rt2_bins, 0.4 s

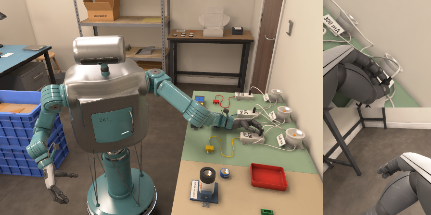R 357 -242 747, 15 72 -68, 87 -43 -26, 96, tips 15 -12 123, 21 106 124, 4 106 125. L 421 665 847, 97 21 -9, 21 -98 6, 7, tips 19 -36 124, 25 -59 126, 7 -57 124. Base. Camera 1236 -105 1591, -82 27 -50, 33 94 -3

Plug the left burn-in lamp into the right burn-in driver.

0 128 128 128 128 128 128 0 128 128 128 128 128 128 128 128 128 129 128 131 131 126 128 255 127 129 129 128 128 128 128 128 128 128 128 128
